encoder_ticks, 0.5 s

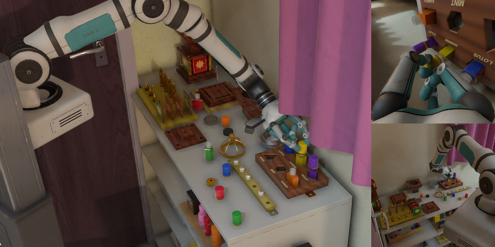R joints 29 67 76 100 -48 -160, 579 -500 87, -9 -79 -61, 96 11 -27, 21, tips 0 -14 146, -21 7 87, -10 -14 112, -15 19 150, -39 -13 146. Torso joints 766. Base. Camera -594 -1286 1115, 57 61 -55, 69 -72 -8
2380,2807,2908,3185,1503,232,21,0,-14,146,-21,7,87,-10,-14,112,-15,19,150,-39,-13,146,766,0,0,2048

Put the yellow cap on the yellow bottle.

2358,2930,2668,3364,1298,176,6,0,-8,143,-20,7,93,-12,-16,105,-11,11,147,-39,-13,146,766,0,0,2048
